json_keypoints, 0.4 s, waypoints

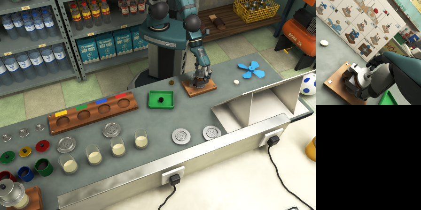R 391 376 898, 1 0 -100, 68 74 1, 70, tips 15 4 124, 24 90 125, 6 89 125. Base. Camera 1287 560 1784, -56 -26 -79, -42 91 0
{"arm": {"points": [389.8, 375.7, 1018.1, 360.4, 342.7, 897.7, 421.6, 409.3, 898.6], "thumb": [15.3, 4.0, 124.2], "index": [24.0, 89.6, 125.3], "middle": [6.4, 89.3, 125.1]}, "base": [0.0, 0.0, 0.000]}

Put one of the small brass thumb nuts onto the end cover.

{"arm": {"points": [391.8, 377.3, 1091.7, 360.8, 344.5, 971.7, 422.6, 410.4, 971.7], "thumb": [15.3, 4.1, 124.2], "index": [23.9, 90.1, 125.1], "middle": [6.4, 89.0, 125.1]}}
